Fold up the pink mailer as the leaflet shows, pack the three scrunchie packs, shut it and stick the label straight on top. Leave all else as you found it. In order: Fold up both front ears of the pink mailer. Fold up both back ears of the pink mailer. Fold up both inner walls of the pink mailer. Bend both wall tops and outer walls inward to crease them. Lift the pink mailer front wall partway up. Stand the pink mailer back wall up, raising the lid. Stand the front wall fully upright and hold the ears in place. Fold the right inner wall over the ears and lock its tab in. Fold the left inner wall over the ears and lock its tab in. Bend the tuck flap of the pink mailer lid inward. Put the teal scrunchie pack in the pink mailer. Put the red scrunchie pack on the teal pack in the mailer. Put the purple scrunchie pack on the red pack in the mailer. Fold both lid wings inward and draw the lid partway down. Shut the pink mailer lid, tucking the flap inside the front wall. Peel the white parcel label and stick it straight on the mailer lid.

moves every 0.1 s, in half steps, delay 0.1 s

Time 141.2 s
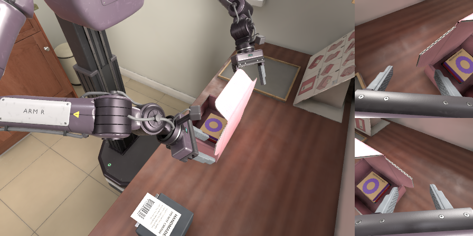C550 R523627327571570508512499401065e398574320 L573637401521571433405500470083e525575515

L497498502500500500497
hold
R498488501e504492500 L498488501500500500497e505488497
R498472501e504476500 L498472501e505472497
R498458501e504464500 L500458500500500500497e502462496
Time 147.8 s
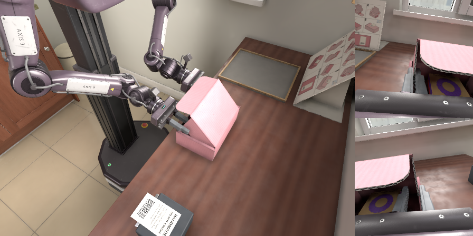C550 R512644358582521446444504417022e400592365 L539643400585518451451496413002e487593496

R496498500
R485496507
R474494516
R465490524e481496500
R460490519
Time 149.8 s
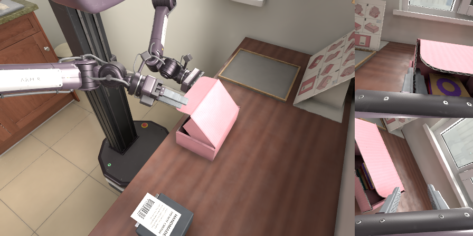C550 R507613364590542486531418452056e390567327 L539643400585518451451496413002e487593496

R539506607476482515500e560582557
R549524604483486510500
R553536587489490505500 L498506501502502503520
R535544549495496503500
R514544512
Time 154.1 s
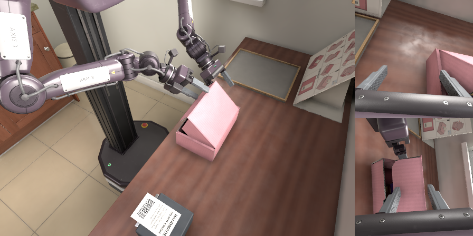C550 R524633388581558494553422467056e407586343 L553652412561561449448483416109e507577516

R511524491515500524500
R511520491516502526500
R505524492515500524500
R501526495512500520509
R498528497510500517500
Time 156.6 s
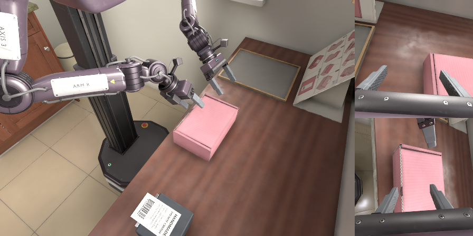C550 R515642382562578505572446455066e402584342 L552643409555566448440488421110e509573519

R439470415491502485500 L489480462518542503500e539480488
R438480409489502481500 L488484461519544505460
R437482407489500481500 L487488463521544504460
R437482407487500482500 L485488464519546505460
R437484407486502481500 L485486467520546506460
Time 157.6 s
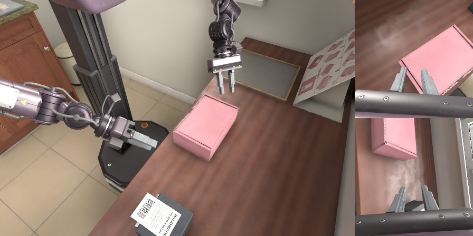C550 R481633331586550488545416471032e377542320 L547636393516584448404501472030e525570506

R440510410483502475500
R441510407482502474500
R441510407482502474500
R444508415484502477500
R465504451492502486500
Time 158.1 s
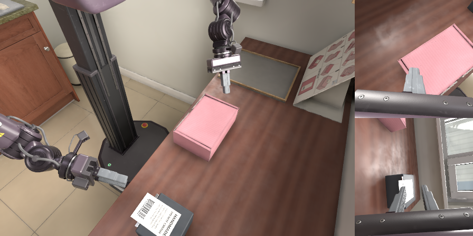C550 R463636303595523481521403487032e374549325 L546636393516584448404500472000e525570506

R489500486497500495500 L499498503
hold
hold
hold
hold
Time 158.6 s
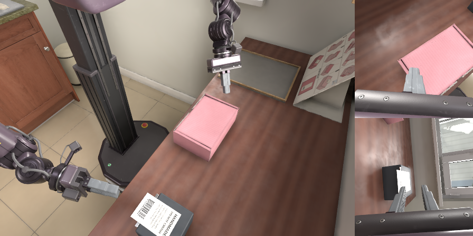C550 R462637301596521481519402488032e374550326 L547636393516584448404500472000e525570506

R499498503 L499498503
R500498504 L500498504
hold
hold
hold
R507518500e510522505
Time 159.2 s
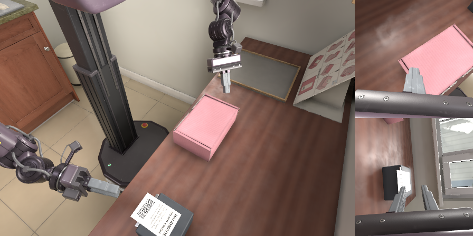C550 R462637301596521481519403488032e374550326 L547636393516584448404501472000e525569506

R515540498e516544514
R521544499
R522542498
R528536497500502500500
R533528496
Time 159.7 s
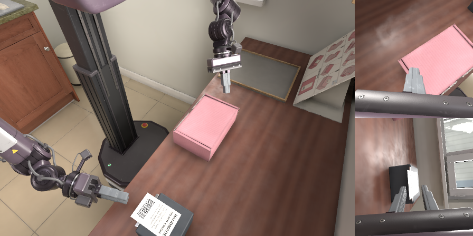C550 R467647300596521480519402488032e377560330 L547636393516584448404500472000e525569506

R532516495
R527506495
R521500496
R513498499
R505498501
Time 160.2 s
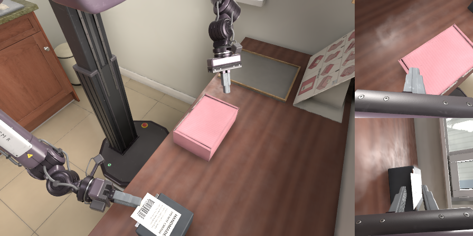C550 R475651298596521480519403488032e382566332 L547636393516584448404501472000e525569506

hold
R499498503
R499498503500500500495
L499500503
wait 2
R499498503500500500495
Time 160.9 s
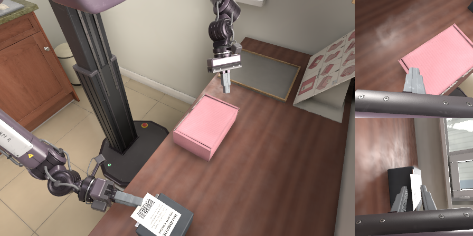C550 R476651298596521480519403488027e382566332 L547636393516584448404501472000e525569506

hold
R498498501500500500495
hold
R499498503498500501495
hold
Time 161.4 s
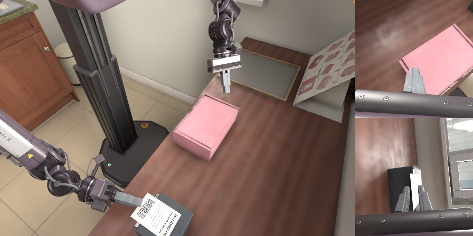C550 R475651298596521480519403488012e382566332 L547636393516584448404501472000e525569506

R499498503500500500497
hold
R499498503499500498497
hold
R499500503500500500497
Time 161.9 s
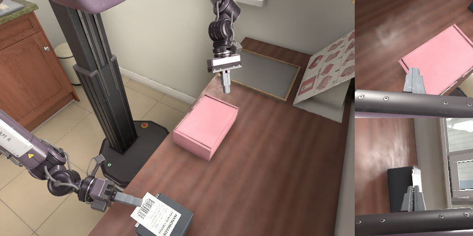C550 R476650298596520480518402489001e382566332 L547636393516584448404501472000e525569506

R499494503
R499492503
R501482502
R503472501
R504466500
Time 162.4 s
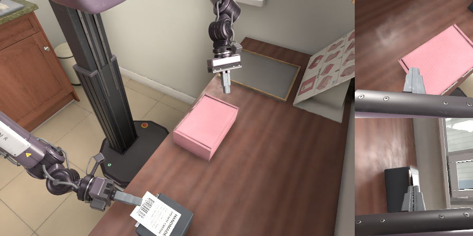C550 R476647298596521480519402488000e381565331 L547636393516584448404500472000e525569506

R504464500
R502460499
R498456501
R491456508
R485458514
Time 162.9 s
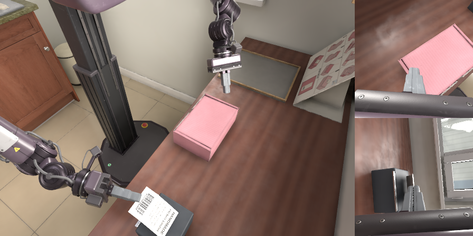C550 R476637297596521480519402488000e378556326 L547636393516584448404501472000e525569506

R487474510
R496490505
hold
hold
R523492545
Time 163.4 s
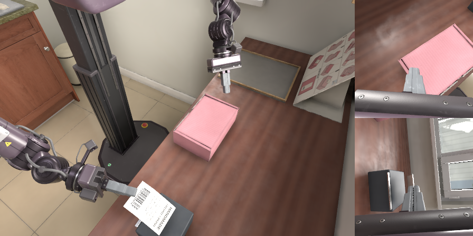C550 R474633299596521480519402488000e377550324 L547636393516584448404501472000e525569506

R547486589
R555488605500502500500
R555492605
R554498603500502500500
R554500600e516554526
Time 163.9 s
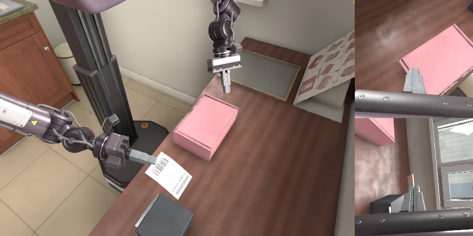C550 R487631322595521479519402488000e377555326 L547636394516584448404500472000e525569506

R555502602500502500500e521558531
R554502600
R552502602500502500500
R552502602
R552504602
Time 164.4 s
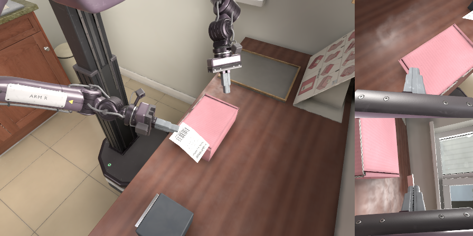C550 R503632350595521476519403488000e382572337 L547636393516584448404500472000e525569506

R552506602
R552508602
R550508594
R528512558
R506518517 L497500499
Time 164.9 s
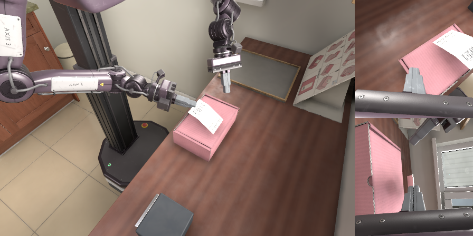C550 R518634378595521476519402488000e394589358 L547636394516584448404500472000e525569506

R496520498 L494502487
R495518496 L493508476
R495516499 L493510474
R496516500 L494510475
R495516503 L494508475500502500500
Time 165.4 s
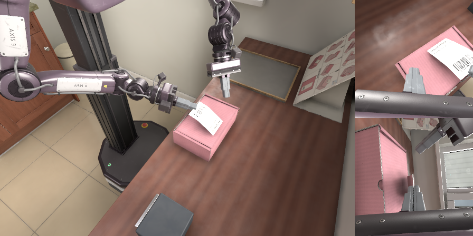C550 R517639377595521476519403488000e395589359 L546638389515584448404500472000e525571502

R495518503 L494508475
R495522503 L494510475
R495526503 L492510475
R495522503 L493510476
R494518501 L495508477
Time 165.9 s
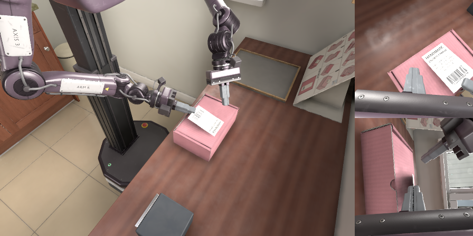C550 R517646378595521477518403488000e397591362 L545642381515584447404500473000e525575494

R496510500 L496504486
hold
R498500501 L498498501
hold
hold
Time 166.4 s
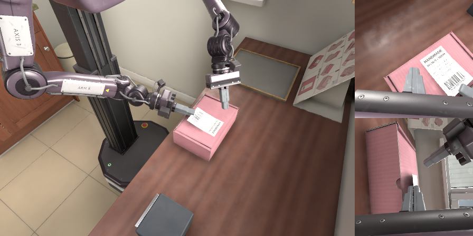C550 R516648378595521477519403488000e397591362 L544642379515584447404500473000e525576492

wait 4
L483500480
L468500459
L464502452e497512457
L466508453e497510457
L468516456
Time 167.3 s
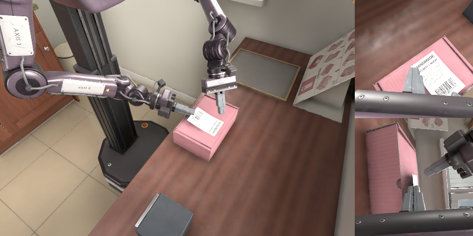C550 R516648378595521477519403488000e397591362 L539643372515584447404500473000e524578486

L473520463
L482524478
L494524494
L498520501
R498498501500502500515 L499514503
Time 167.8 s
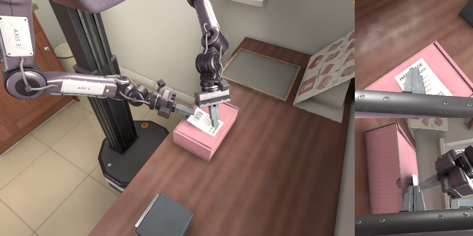C550 R516648378595521477519403488000e397591362 L534649364515584448404500473000e522580478

hold
R498500501500500500500 L499508503500498500500
hold
hold
hold
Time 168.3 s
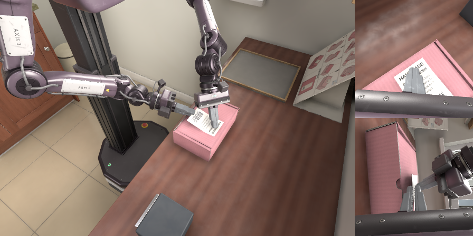C550 R516647378595521476519403488015e397591363 L534650364515583447404500472000e521581478

hold
hold
R497498502
R493494504
R486488504
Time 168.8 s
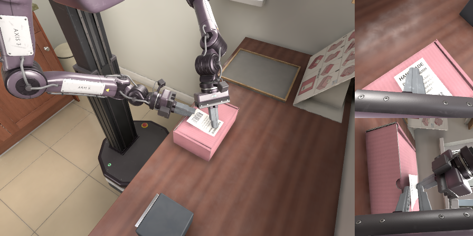C550 R516647378595521476519403487015e397591363 L534650364516583447404500472000e521581478

R466484497506496506500
R451484488513490511500e457466437
R458484469522484517500
R477484455527480521500
R508490451525480522500
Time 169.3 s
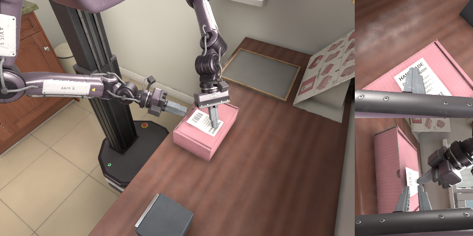C550 R507643374594533488530407478015e387580345 L534650364516583447404500472000e521581478

R531500451524482520500
R544506450521484520500
R545508454518486517500
R527514472512492512500
R506520491505496504500
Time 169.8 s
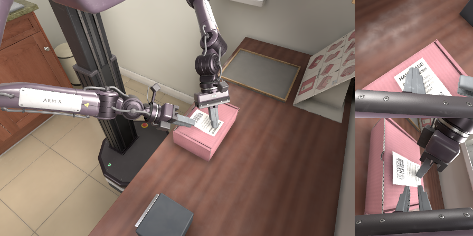C550 R515644362587549509549419467015e393573332 L534650364516583447404500472000e521581478

R499520503 L503508501
R499518503 L507508496
L512508493
L514508492
L503508501
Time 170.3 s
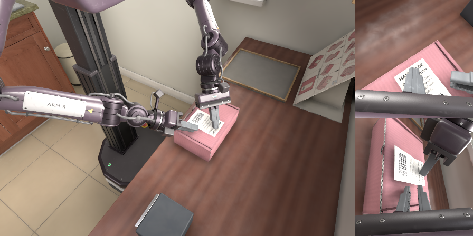C550 R516648361586550511550421466014e395575332 L535650363515583447404500472000e522581477

R497508502 L487508513
L472510524
L459510532
L452510536
L447510537e495500526
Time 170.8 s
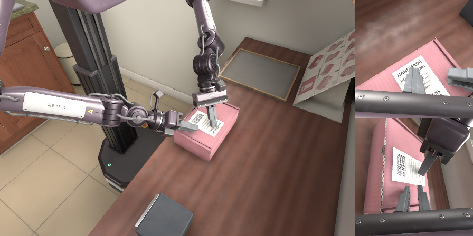C550 R516648361586550512551421465015e394574332 L532650365517583446404501471000e521581481

L450510533
L452510532
L456512532
L461512528
L466512525
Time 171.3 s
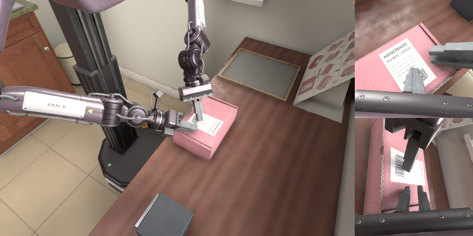C550 R516648361586550512551421465015e394574332 L521650373517583446404501471000e519581489

L472512519
L481510514
L486510511
hold
hold
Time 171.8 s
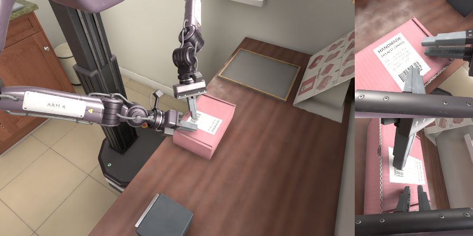C550 R516648361586550512551421465015e394574332 L516650376517583446404501472000e518581491

hold
R501492497 L492496507
R499474494498502501540 L494478509503502501540
R493450485498502501540 L507450515501500502540
R483436480500500500540 L517436527501500502540
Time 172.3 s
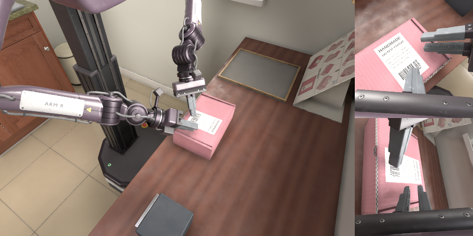C550 R515642359585551511551421465015e392571330 L516645377515584447404500472000e518581493

R476440468499500498540 L525440537500500500540e516478530
R474450457499500498540 L532452541500500500540
R474462446500500500540 L543464547500500500540
R471472438500500500535 L547472554500500500540
R469476434 L550476556500500500540
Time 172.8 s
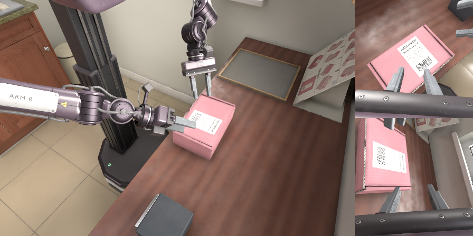C550 R509630347586550511551421465055e387559323 L525633388516584447404500472048e521575502

R467478434 L550480556
R466480432 L551482558
R469482437 L548482555
R482488462 L528488534
R494496490
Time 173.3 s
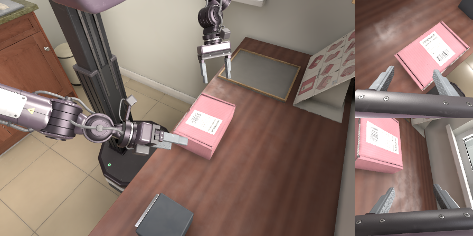C550 R500625329586550511551421465080e382542317 L539628403515584447404500472081e524563516

L501500502
hold
hold
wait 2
R499500505
hold
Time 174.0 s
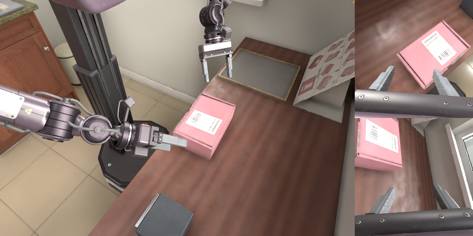C550 R501625329586550511551421465080e382542317 L539628403515584447404500472081e524563516

hold
R498498501
hold
hold
hold
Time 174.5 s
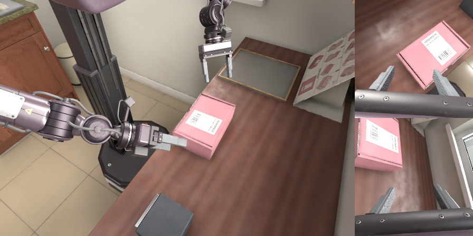C550 R500625329586550511551421465080e382542317 L539628403515584447404500472081e524563516

hold
hold
hold
hold
hold
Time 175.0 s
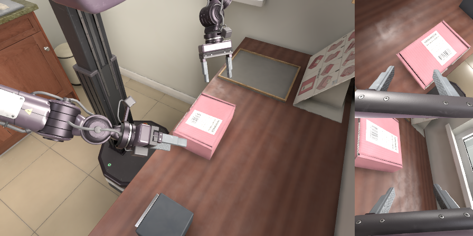C550 R500625329586550511551421465080e382542317 L539628403515584447404500472081e524563516

done
